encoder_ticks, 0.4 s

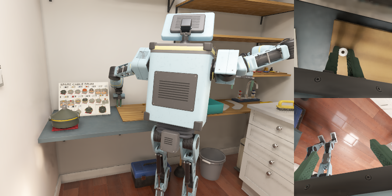R joints -20 116 29 126 108 -77 46, 326 -348 1117, 0 0 -100, 0 -100 0, 110. L joints 47 73 -66 55 93 -63 20, 331 693 824, -1 0 -100, 67 -74 0, 18. Torso joints 519. Base. Camera -1114 -288 1359, 88 41 -25, 43 -90 3
1823,3363,2377,3485,3281,1177,2574,110,2583,2881,1293,2675,3111,1337,2275,18,519,0,0,2048

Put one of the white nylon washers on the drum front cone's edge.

1824,3362,2376,3486,3281,1177,2574,110,2569,2977,1299,2824,3115,1331,2341,14,519,0,0,2048
